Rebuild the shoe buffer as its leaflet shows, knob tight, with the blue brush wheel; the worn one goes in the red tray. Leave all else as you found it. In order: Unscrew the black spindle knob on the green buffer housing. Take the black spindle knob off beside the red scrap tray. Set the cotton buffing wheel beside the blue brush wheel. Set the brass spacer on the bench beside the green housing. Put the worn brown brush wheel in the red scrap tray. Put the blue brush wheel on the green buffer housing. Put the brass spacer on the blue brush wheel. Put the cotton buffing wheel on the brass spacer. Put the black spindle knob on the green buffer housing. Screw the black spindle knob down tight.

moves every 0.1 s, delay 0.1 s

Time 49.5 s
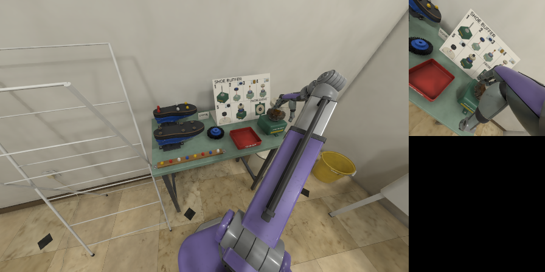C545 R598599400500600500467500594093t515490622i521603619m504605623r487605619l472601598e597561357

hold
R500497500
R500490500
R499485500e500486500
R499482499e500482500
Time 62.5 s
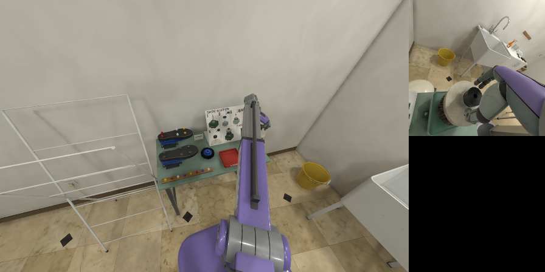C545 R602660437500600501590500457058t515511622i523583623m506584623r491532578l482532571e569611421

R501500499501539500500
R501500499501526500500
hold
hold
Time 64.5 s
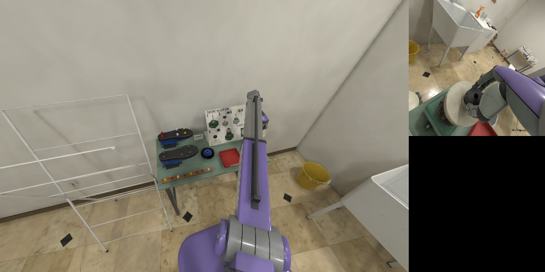C545 R602660437500600500559500419034t516520622i523569623m506570623r491531577l482532569e576611433

R499498499500484500500t504538483i497476493m499477491r500499496l502500496
R499498499500474500500r500499496l501499496
R500498500500465500500t501538483r500499496l501500496
R501498500501455500500t497537484m499480492r500499496l501500496
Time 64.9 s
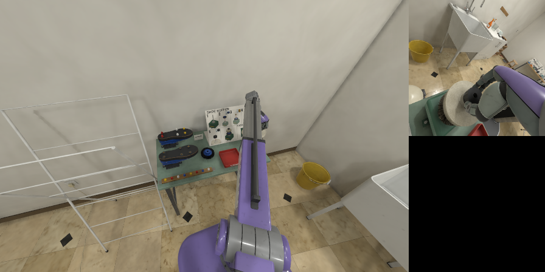C545 R601660437500600499577500437032t522522622i522569623m506568622r491530572l483530563e573611429

R501498501501448500500t493534486i499477494m499482493r500499496l501500497
R500498501501444500500t492531488i500479495m500485494r500499496l501500497
R500498501501444500500t492528490i500481496m501486495r500500496
R499499499501444500500t496525492i499485496m500486495r500500496l500501498
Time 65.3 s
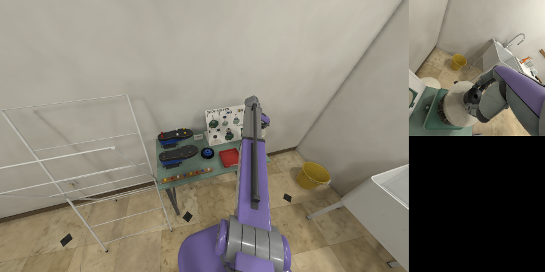C545 R602660438500600499600500500033t516520622i524568623m506569623r492528568l483530558e568611412

R499499498501444500500t498522493i498488497m499487495r500500496
R499499498501444500500t500519495i498491498m499489496
R499499498501444500500r500500497
R500499497501444501500t501525493i498487497m500486495
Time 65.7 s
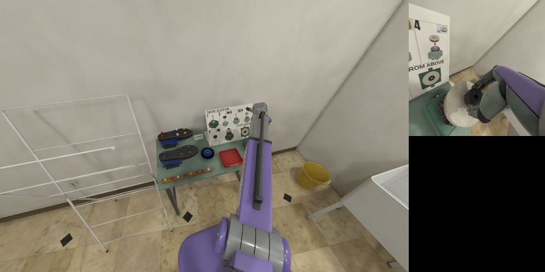C545 R601660438500600499580501560034t514520622i524568623m506570623r492528565l483531556e574611395

R500499497501445501500t502529491i498484496m499483494
R501499498500445501500t502532488i498482495m499481493
R501499498500444501500t502533488i497481495
R501499498500444501500t502532488i497482495
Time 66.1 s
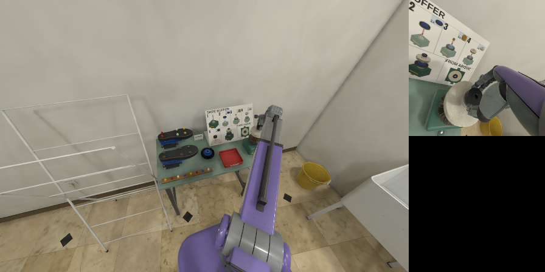C545 R601660438501600499509501600033t515520622i525567623m507569623r492528564l483531556e589611388

R501499498500444502500
R501499498500445502500t501531489m499482493
R501498498500447502500t501529490i498483496m499483494
R502498499500464501500
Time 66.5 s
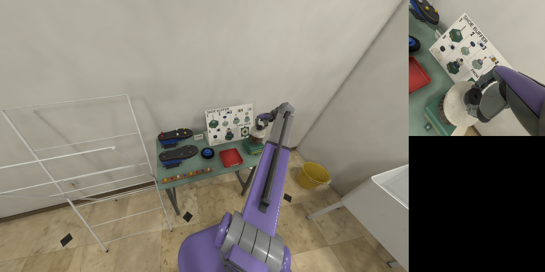C545 R601660438501600500447500584033t515520622i524568623m507569623r492528564l483531556e606611395

Rt501527491i498485496m499484494
Rt500525492i497486496m499485494
Rt499523493i497486497m499486495
R502499499499500501500
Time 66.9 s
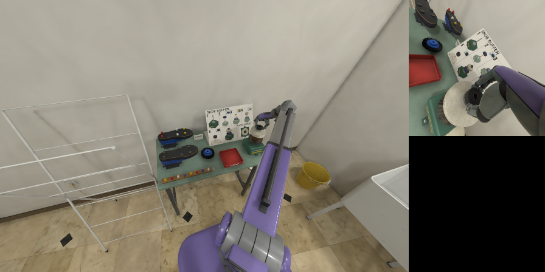C545 R601660438500600501423500564033t516520622i525568623m507570623r492528564l483531556e612611401

Rt500525492i498485496m499485494
hold
Rt499513497i499492499m500492498r500500499
Rt499500500i499500500m500500501r500500499l501500500
Rt500499500i499501500m500501500r499500500l500500499
R501500499500501500500r499500500l500500501
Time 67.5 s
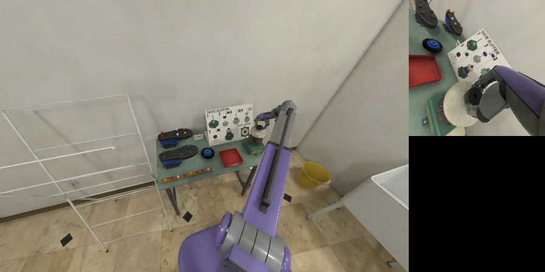C545 R601660438500600500423500563034t516520622i525569623m507570623r492528564l483531556e612611401

Rt500499500i500500499m500500499r500500499l500500501
R500499499499501500500i500501500m500501500r500500501
R501499499499503500500t500495500i500504500m500504500l500500502
R500499499500506500500t499494500i499510500m499508499r500500505l500500508
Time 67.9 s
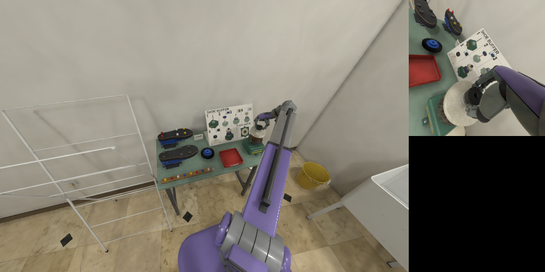C545 R601660438500600501423499564038t516519622i525571623m507573624r492528564l483531556e612611401

R500499499500519500500i499509500r500502509l500499508
R499499499500538500500t499499500i499505500l500500506
R499499499500554500500t500501500m500501500r500501504l500500505
R499499499500561499500i500499500r500501504l500502506
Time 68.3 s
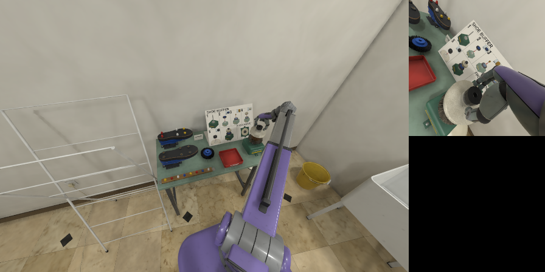C545 R601660438500600499442500581053t515513622i524581623m506581623r492530573l482531564e608611396

R500499499501563499500t500501500r500501504l500502506
R500498500501562499500l500501502
R500498500501562499500l500500502
R499498500501562499500
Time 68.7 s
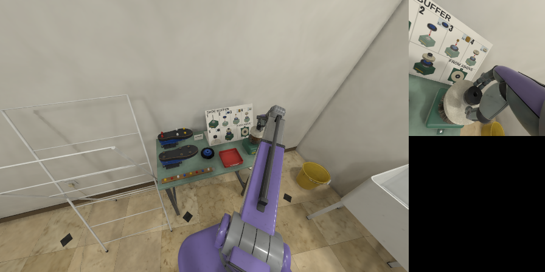C545 R601660438499600499520501598051t515515622i524580623m506581623r492531578l482532569e590612388

R499498500500563498500
R500498499500562498500
R500498500500562498500
R500499499499563499500
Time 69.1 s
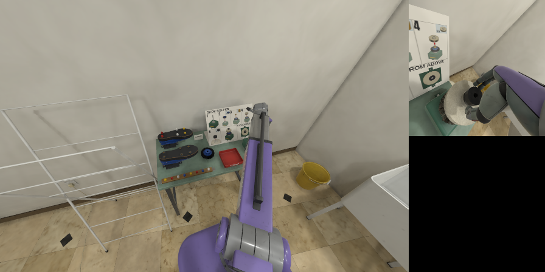C545 R601660438498600500586501551051t515515622i524580623m506581623r492531578l482532570e573611396

R500499500499563499500
R500499499499563499500
R499499499499562499500
R500499499499562500500
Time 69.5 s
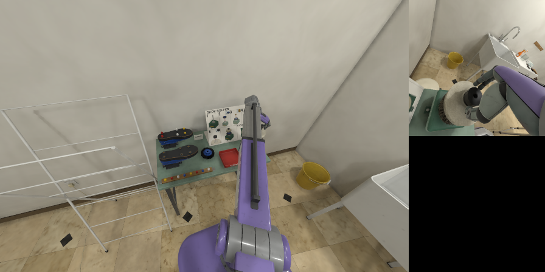C545 R601660438499600502595501470051t515515622i524580623m506581623r492531578l482532570e569611417

R501500499499550500500
R501500500499527500500
hold
hold
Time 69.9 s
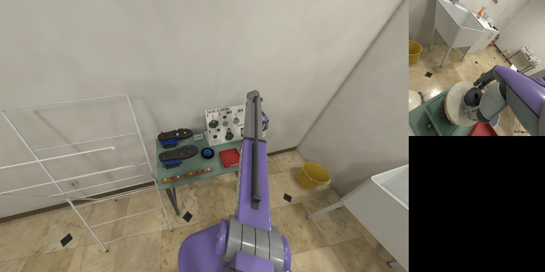C545 R602660438501600502559501419051t515515622i524580623m506581623r492531578l482532570e575611432

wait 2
Rt500501500i500502500m500498500
R500498498t500504500i500498500m500495500
Rt500508500i500494500
R500498499500499501500t500509500i500491500m500495500
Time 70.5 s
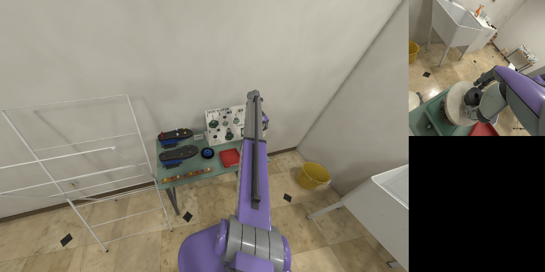C545 R602660438501600501558500419050t515515622i524581623m506579623r492531578l482532570e576611433

Rt500498500i500492500m500495500
R500499499500499500500t500495500m500495500
R500499498499497500500t501507498i499494499m500496499r500500498l501500499
R499498499499491500500t502522494i499488498m500491497r500499496l501500497
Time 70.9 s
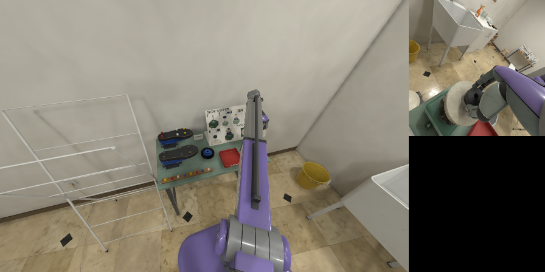C545 R602660438500600501559501419040t515517622i524572623m506572623r492531578l482532570e576611433

R499498500500472500500t503535487i498481495m500485494l502499496
R500498499500453500500t503533487i498481495m500485494r500499496l502499496
R500498499500441500500t503533488i497478495m500482494r500499496l502499496
R500498499500437500500t502530489i497480495m499484494r500499496l501499496
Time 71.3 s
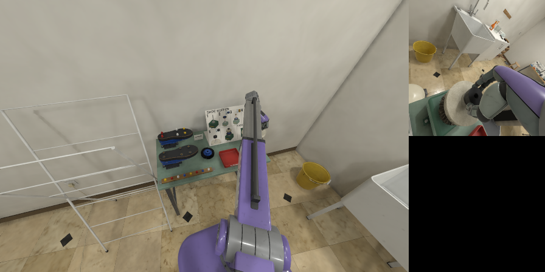C545 R601660438499600500582500443033t516521621i524570623m506570622r492530575l483531566e571611426

R500498499501437500500t501526492i498483496m499487496r500499496l501499496
R500498499501437500500t501520494i498487497m500491497r500499496l501500496
R500498499502438500500t500514496i499491498m501494498r500499496
R500498499502438500500t499510498i499492499m501496499r500499496l500500498
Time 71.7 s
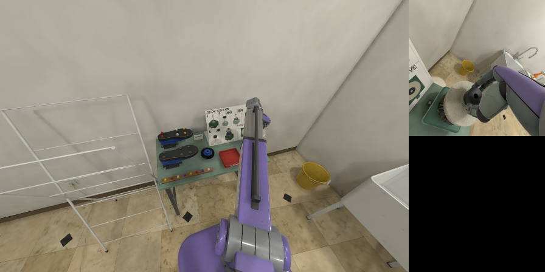C545 R601660438499600499597501523034t516521622i524569623m505570622r492529570l484530561e570611404

R499498499502438500500t498507499i499494499m500497500r500499496l500500498
R499498499501438500500l500501499
R500499499501438501500r500500497
R500499498501437501500
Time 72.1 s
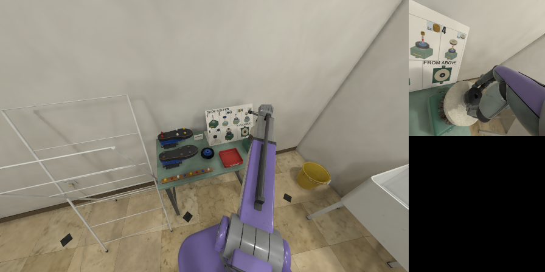C545 R601660438500600499549501587036t516520622i524570623m506571623r492528567l484530558e581611389

R500499498501438501500
R500499499501438502500t499509498i499492499m501495498r499501498
R501499499500437502500
R501498499500441502500
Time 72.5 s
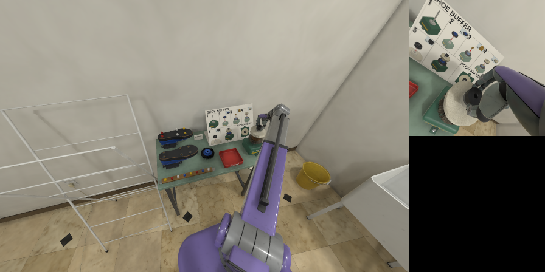C545 R601660438501600499469501595035t516520622i524570623m506571623r492528566l483531557e601611391

R501498499500460502500r500500497
R501498499500482502500
hold
hold
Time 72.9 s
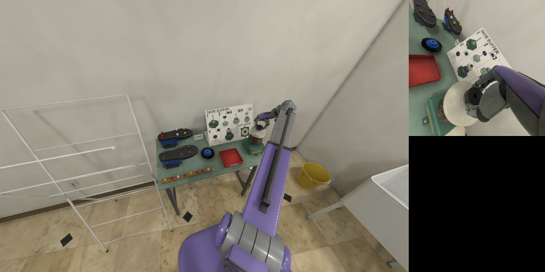C545 R601660438500600500424500565035t516520622i524570623m507571623r492528565l483531557e612611401

R501499499t499506499i499494499m500497499r500500499l501500500
R501499499500501500500t499502500i500498500m500499500l501500500
Rt500499500i500501500m500501500r499500500l500500501
R500499499500501500500r499500500l500500501
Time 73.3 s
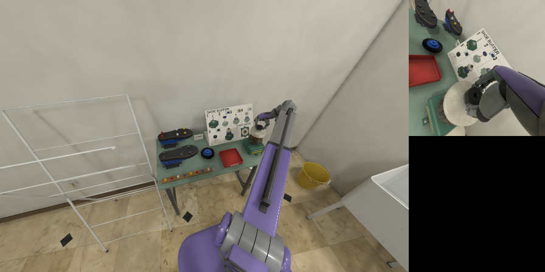C545 R601660438500600500423500564036t516520622i525571623m507571623r492528565l484531557e612611401

R500499499500504500500t500499500i499500500r500500499
R500499499500511500500t500499500i499500500m500501500r500500499
R500499500500529500500t500497500i500502500m500503500
R500500500500547500500t500494500i500507499m500507500r500500503l500500504
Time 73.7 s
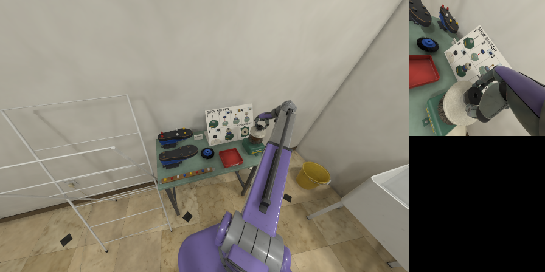C545 R601660438500600500430500572040t516519622i524573624m507573623r492528565l483531557e611611400

R500499499500558500500t499495500i500509499l500500505
R499499499500562500500t499498500i499506500r500502508l500501509
R500498499501563499500t499501500i499502500r499502507l500501506
R499498499501563498500r499501505l500500503
